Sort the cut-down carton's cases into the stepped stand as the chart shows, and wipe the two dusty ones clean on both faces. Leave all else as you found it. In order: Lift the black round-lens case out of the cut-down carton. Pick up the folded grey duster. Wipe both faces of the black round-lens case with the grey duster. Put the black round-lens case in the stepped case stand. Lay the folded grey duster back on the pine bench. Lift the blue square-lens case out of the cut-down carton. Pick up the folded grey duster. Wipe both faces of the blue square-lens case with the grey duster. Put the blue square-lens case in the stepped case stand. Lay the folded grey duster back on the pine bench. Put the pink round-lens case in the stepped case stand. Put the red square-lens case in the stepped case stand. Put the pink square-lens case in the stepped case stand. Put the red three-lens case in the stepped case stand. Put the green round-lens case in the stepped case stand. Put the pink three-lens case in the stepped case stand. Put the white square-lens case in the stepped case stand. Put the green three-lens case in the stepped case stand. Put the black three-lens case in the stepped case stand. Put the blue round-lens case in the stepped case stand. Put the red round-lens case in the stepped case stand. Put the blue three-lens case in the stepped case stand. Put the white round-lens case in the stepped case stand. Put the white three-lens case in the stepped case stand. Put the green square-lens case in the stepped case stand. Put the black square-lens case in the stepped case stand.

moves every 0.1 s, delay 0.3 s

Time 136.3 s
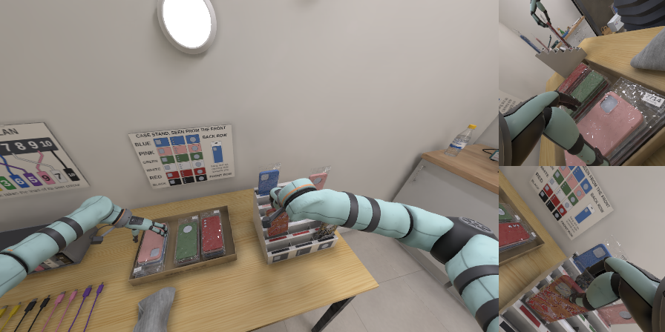C535 R525607341510598515477488597006t513528605i520547605m506548605e598574292 L407649344502600500403502475081t512512602i518409603m503408604e381586270 E506532

R499503502501499500500 L501503499
R497503500501498500500 L501502499
R495502497500497500500 L501501499
R495500497 L501500499
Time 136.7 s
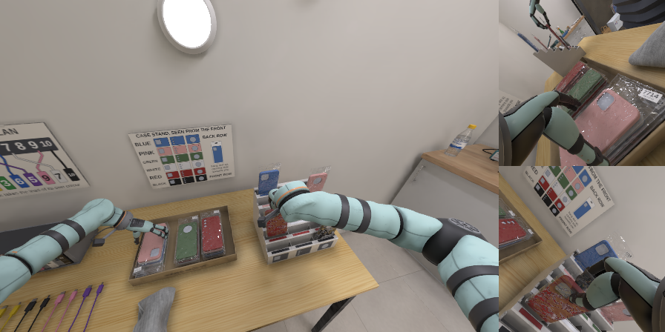C535 R524609343511598514480488597006t513528605i520547605m506548605e596576293 L407652344502600501403502475081t512512603i518409603m503408604e382588271 E506532

R498500498500498501500 L501500499
R505506499500498503500 L501500499
R512512499499499505500 L501500499
R516516500498499507500
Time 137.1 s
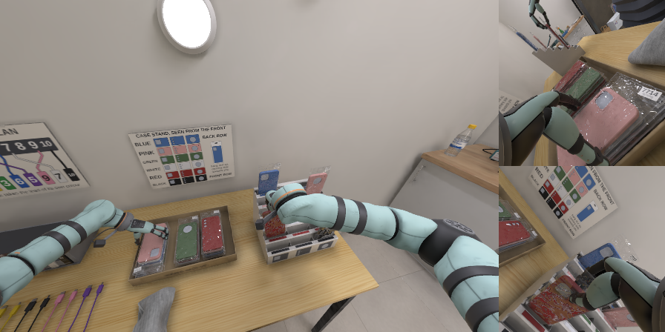C535 R522610342510598515477488597006t513528605i520547606m506548606e595576294 L407653344502600500403502475081t512512603i518409603m503408604e383588271 E506532

R516518500498500508500 L501499498
R511516500499500506500
R505512500500500503500
R502506499
